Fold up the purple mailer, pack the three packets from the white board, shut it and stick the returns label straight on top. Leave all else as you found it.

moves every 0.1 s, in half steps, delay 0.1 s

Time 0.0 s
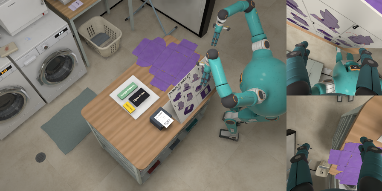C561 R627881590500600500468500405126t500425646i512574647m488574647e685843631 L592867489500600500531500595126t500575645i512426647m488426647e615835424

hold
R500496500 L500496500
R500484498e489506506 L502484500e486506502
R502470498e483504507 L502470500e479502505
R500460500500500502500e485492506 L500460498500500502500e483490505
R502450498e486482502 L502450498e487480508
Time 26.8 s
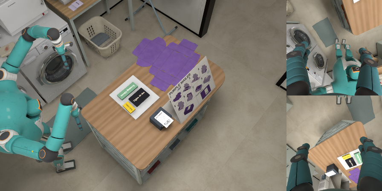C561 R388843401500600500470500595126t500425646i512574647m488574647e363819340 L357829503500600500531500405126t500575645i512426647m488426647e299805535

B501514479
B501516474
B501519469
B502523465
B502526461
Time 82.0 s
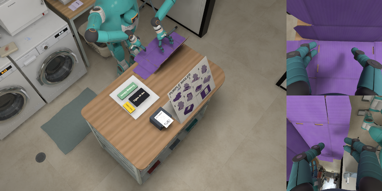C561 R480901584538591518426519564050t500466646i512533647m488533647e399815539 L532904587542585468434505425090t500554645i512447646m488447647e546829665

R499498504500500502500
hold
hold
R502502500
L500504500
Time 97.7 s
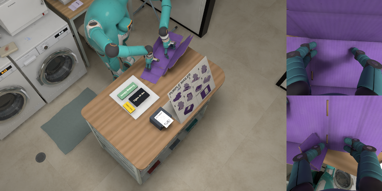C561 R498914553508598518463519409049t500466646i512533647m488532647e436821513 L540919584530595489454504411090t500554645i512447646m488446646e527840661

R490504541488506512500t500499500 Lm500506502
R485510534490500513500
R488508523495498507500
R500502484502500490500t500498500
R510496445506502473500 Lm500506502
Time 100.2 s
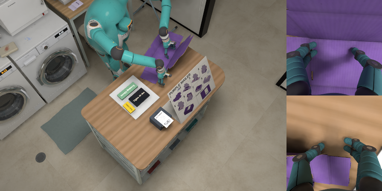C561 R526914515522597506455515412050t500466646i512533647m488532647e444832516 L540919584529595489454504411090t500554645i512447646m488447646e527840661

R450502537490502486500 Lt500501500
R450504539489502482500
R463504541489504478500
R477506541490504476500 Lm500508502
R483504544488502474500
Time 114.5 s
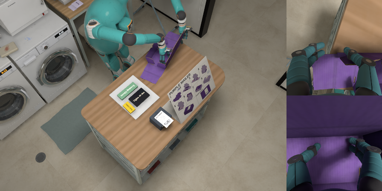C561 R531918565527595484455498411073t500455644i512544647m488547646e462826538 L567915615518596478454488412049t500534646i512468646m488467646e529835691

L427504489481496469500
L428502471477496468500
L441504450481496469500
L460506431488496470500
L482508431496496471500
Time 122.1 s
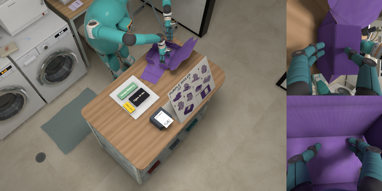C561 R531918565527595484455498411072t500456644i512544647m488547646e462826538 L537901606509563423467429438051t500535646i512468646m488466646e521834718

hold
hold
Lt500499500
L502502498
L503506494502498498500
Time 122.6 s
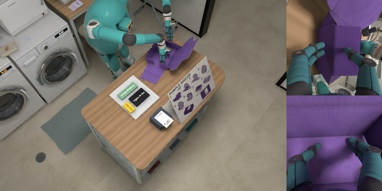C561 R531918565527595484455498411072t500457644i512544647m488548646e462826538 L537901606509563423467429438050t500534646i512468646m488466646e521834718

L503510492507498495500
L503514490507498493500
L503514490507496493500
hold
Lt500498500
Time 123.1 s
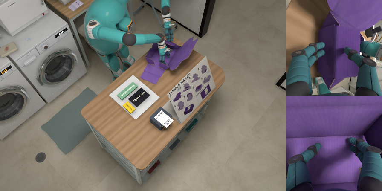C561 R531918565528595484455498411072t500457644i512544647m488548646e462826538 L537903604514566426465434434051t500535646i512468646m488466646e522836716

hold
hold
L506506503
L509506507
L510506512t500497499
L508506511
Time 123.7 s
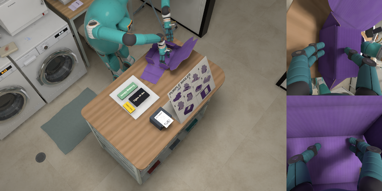C561 R531918565527595484455498411072t500457644i512544647m488548646e462826538 L538903605514566426465434434051t500535646i512468646m488466646e522836716

hold
L504504503t500498500
hold
hold
L498498490509498493500
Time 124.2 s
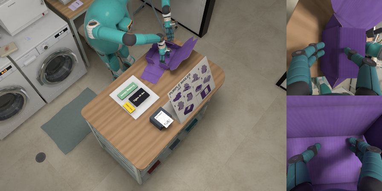C561 R531918565527595484455498411072t500457644i512544647m488548646e462826538 L539903607515566427465434434049t500533645i512468646m488466646e521836718

L495494481518498487500
L493492477523498483500
L494490475523496483500t500502501e517484452
L494490475521496483500t500503501
L495490479521498485500t500504501
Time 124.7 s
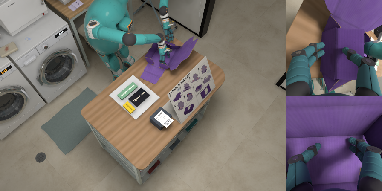C561 R531918565527595484455498411072t500457644i512544647m488548646e462826538 L537901603524574437460449424046t500530645i512468646m488466646e524834710

L496496485513498492500t500504501
Lt500505501
hold
L502502498t500505501
R494518499496500501500
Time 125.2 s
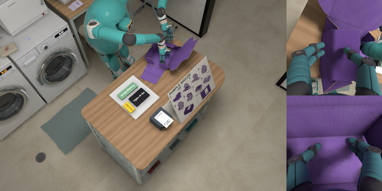C561 R531918565527595484455498411072t500457644i512544647m488548646e462826538 L537900601531577445458459419049t500533646i512468646m488466646e526832704

R481494503488500488500
R465464507481500479500 Lt500503500
R459426506485500481500t500498501i500501500e473420506
R455408501495502491500e458420494 Lt500500499
R451410488510512502500e442436469
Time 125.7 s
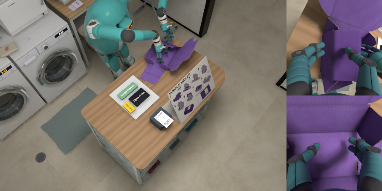C561 R525910566538589475455495411074t500454645i512544647m488545646e459814539 L537900601531577444458459419053t500537646i512468646m488466646e526832704

R450420470521524505500e433452451 Lt500499500
R453452448528540500500 Lt500499500
R458484433533554495500 Lt500499500
R462494429533560493500 Lt500498500
R464500430535560495500 Lt500497500
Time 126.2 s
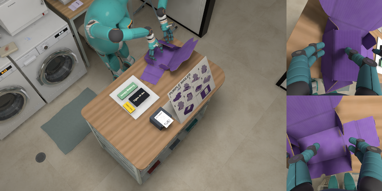C561 R512892556535592483431513428075t500453646i512545647m488545646e440804525 L537900601531577444458459419052t500537646i512468646m488466646e526832704

R469508439540558500500
R477516452546552505500e446526453 Lt500497500
R485524463551544510500
R490528470555538512500
R492530474558536515500 Lt500498500
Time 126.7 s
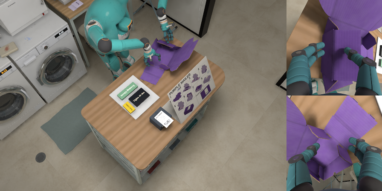C561 R504894542529595505406530481075t500453646i512545647m488545646e424810511 L537900601531577444458459419050t500534646i512468646m488466646e526832704

R491530476558536515500
R493530479559536513500
R493530479559536513500
R491532478559536513500
R493530481555534512500
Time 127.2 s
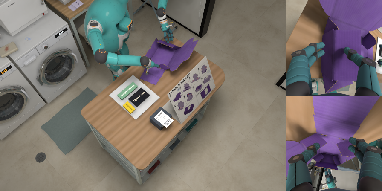C561 R502901535527584547405515528075t500453646i512545647m488545646e416827502 L537900601531577444458459419050t500534646i512468646m488466646e526832704

R496518487535522507500 Lt500499500
R499506496
hold
hold
hold
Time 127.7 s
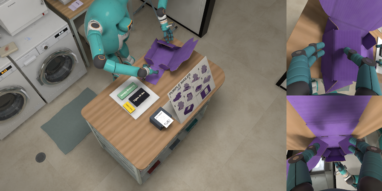C561 R501905533533571563411500546075t500453646i512545647m488545646e413836500 L537900601531577444458459419049t500533646i512468646m488466646e526832704

Lt500500499
R498502502 Lt500500499
Lt500501500
hold
R500502500 Lt500500501
hold
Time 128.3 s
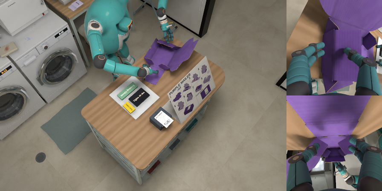C561 R501905533532571563411500545075t500453646i512545647m488545646e413836500 L537900601531577445458459419050t500534645i512468646m488466646e526832704

hold
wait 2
Rt500497500i500504500m500503501
Rt500483499i500518499m500518500
Rt500463492i500538493m500533495
Rt500453484i500545487m500547486
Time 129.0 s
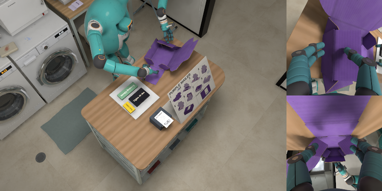C561 R501905533532571563411500545092t500444646i512554647m488554647e413836500 L537900601530577445458459419050t500534646i512468646m488466646e526832704

Rt500460481i500540483m500542482
Ri500525486
Rt500490492i500513491
hold
hold
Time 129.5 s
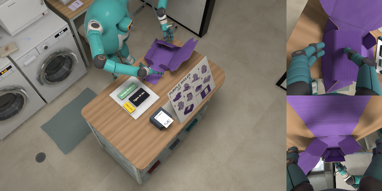C561 R501905533532571563411500545126t500401629i512601630m488601630e413836500 L537900601530577445458459419050t500534646i512468646m488466646e526832704

hold
R510522516502498502500
R517542533502496502500
R522552540502496502500
R523548536500496502500
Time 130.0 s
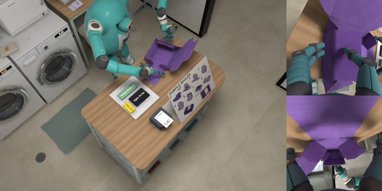C561 R503911537530570564410499544126t500398626i512601630m488602629e417839501 L537900601530578445458459419050t500534646i512468646m488466646e526832704

R519540535
R517532531e530512513
R514518526 Lt500500499
R511506522500500500500
R509504522
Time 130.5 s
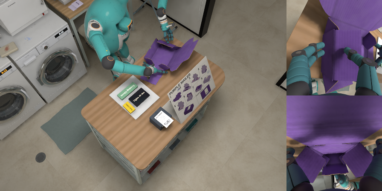C561 R508919546529571565409498542126t500398626i512601630m488602629e426844504 L537900601531577445458459419050t500534645i512468646m488466646e526832704

R509502518
R504502511
Lt500499501
hold
R500500500
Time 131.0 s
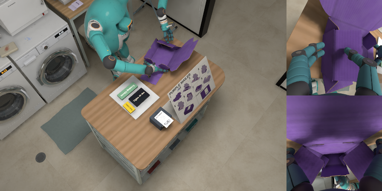C561 R510920549528571565409498542126t500398626i512601630m488602629e428844504 L537900601530577445458459419050t500534645i512468646m488466646e526832704

hold
hold
hold
R502498498
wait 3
R500498500t500508507i500490506
Rt500512510i500487509
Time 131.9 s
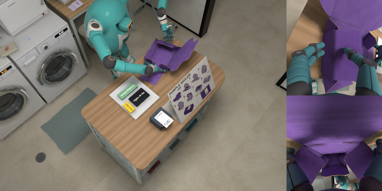C561 R510920549528571565409498542126t500398626i512601630m488602629e428844504 L537900601530577445458459419050t500534646i512468646m488466646e526832704

R500496498t500512510i500487509
R498496500t500500499i500489507
R498496500i500492505
R500496500i500493505
R500494498t500498498i500494503
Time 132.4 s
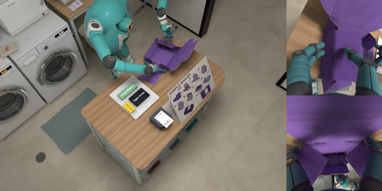C561 R510919549528571565409498542126t500404630i512584641m488602629e427844504 L537900601530578445458459419050t500534646i512468646m488466646e526832704

Rt500499499i500497501
R500498498t500504503i500496501m500496503
Rt500502502i500498502
Rt500510509m500487508
Rt500497498i500499501m500488507 Lt500501500
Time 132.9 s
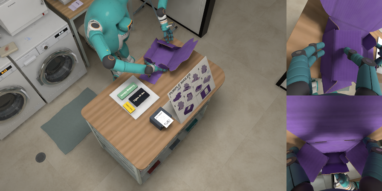C561 R510918548528571565409498542126t500404631i512579644m488599631e427843504 L537900601530578445458459419050t500534646i512468646m488466646e526832704

Rm500489507
R500500502m500490507
Rm500487509
Rt500506505i500496502m500496502
R502500500500500500500t500512508i500491503m500494502
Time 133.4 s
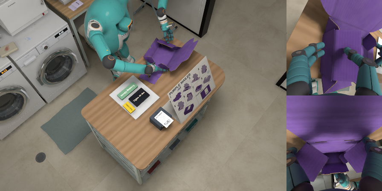C561 R509918548528571565409498542126t500401629i512578644m488586640e427843504 L537900601531578445458459419050t500534645i512468646m488466646e526832704

Rt500517511i500487505m500491503
Rt500515508i500488504
Rt500513507i500490504m500492504 Lt500501500
Rt500511506i500491503m500494503
Rt500513507i500488501m500491504
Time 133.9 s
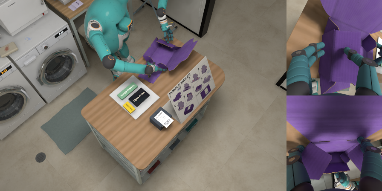C561 R510917548528571565409497542126t500416638i512567649m488577644e427843504 L537900601530578445458459419050t500534645i512468646m488466646e526832704

R497504504t500513507m500492504
Rt500513506i500488500m500492503
Rt500512505i500491499m500494503
Rt500511506i500491499m500494502 Lt500501500
Rt500508505i500493499m500497501
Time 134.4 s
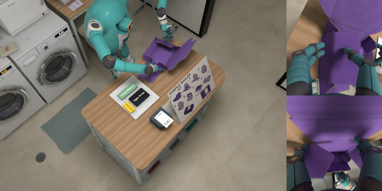C561 R510917548528571565410497543122t500423643i512559648m488567648e427843504 L537900601530578445458459419050t500534645i512468646m488466646e526832704

Rt500505503i500496499m500500499
Rt500503501i500499500m500502499
Rt500502501m500503499
Rt500501500i500501500m500503499
hold
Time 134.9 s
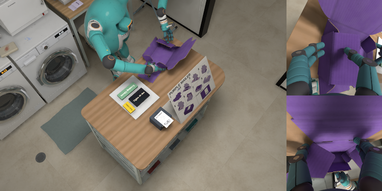C561 R510917548528571565410497543120t500424645i512556647m488567648e427843504 L537900601530578445458459419050t500534645i512468646m488466646e526832704

hold
Rt500501501m500501500 Lt500502501
R494502497i500502500m500502500
R485496479t500496498i500512498m500507497
R475482464505500497500t500490494i500524494m500514493
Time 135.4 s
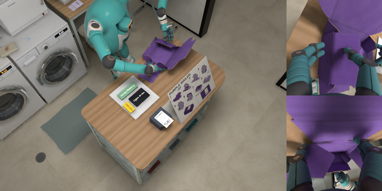C561 R509917547528571565409497542123t500423645i512557647m488570647e427843504 L537900601530578445458459419051t500535646i512468646m488466646e526832704

R471458467518506489500t500487492i500528491m500517491
R471442481529512482500t500489493i500522492m500514493 Lt500499500
R475438494535514481500t500494496
R485440506539512482500
R501450522541508482500t500500499
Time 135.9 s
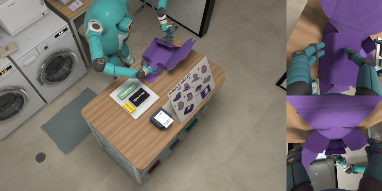C561 R502903542542551575413499549126t500410637i512587638m488587638e411844499 L537900601531577445458459419051t500535646i512468646m488466646e526832704

R515460537541504486500t500501500
R524472544536502489500 Lt500499500
R528480545526502492500e519530505
R526490542513502496500
R519498537 Lt500498499
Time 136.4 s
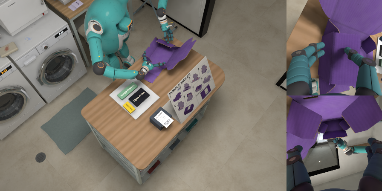C561 R507894552549522584414494551126t500411636i512588638m488588638e409853499 L537900600530577445458459419051t500535646i512468646m488466646e526832704

R511500520
hold
hold
Lt500499500
R500504500t500496497i500505497m500504496
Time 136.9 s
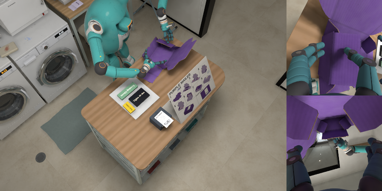C561 R509894556549521585414493551126t500411636i512588638m488588638e412854499 L537900601531577445458459419050t500534645i512468646m488466646e526832704

R500508500
R498512500i500504497m500504497
R498514500
R500516502
R500516502
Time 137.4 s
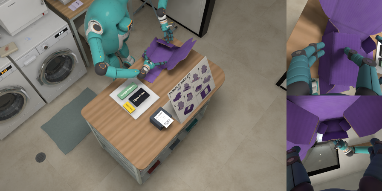C561 R509896556549521584414493551126t500407634i512592635m488592635e412856499 L537900601530577445458459419050t500534645i512468646m488466646e526832704

R500514500 Lt500499501
R500514500
R500512500
hold
R500502500
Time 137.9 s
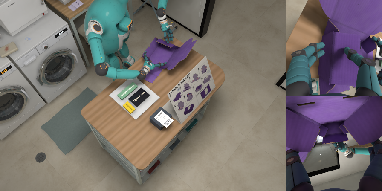C561 R509900556549521584415493551126t500407633i512592634m488592635e412858500 L537900601530577445458459419050t500534646i512468646m488466646e526832704

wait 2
R500502500500502500500
R500504498 Lt500500499
R500506498
R500506500
hold
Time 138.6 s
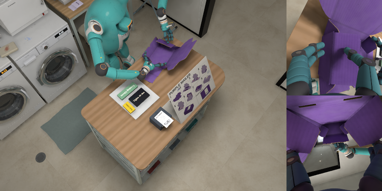C561 R509901556550521584415494552126t500407633i512592634m488592635e412859500 L537900601530577445458459419050t500534645i512468646m488466646e526832704

hold
R498504500 L501492506497504504500
L504484513495510507500
L507480517493510509500
L509480520491508509500t500500501
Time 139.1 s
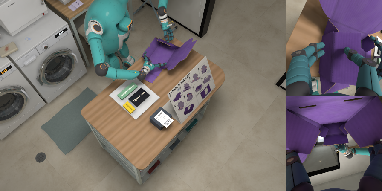C561 R509901556550521584415494552126t500406633i512593634m488592635e412859500 L537898602526577442456456421050t500534645i512468646m488466646e525831707

Ri500499501 L511484522491504509500
Rt500501501 L512488524493502509500
L512490526493502507500
L512492524493502507500t500501500
Rt500502501 L508496515495502505500
